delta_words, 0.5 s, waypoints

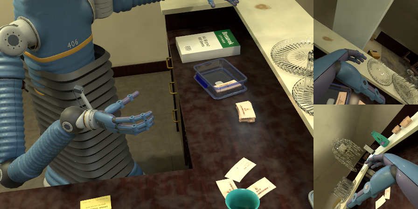R -119 678 1022, 93 -17 31, 31 -2 -95, 116, tips 15 -27 139, 23 111 142, 6 111 142, -11 111 137. L 203 586 1548, 57 34 -75, -76 -13 -64, 116, tips 15 27 139, 23 -111 142, 6 -111 142, -11 -111 137. Camera 1755, -6 55 83, 99 11 0

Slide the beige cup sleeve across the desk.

R down 1 L right 1 up 47 tipaway 0
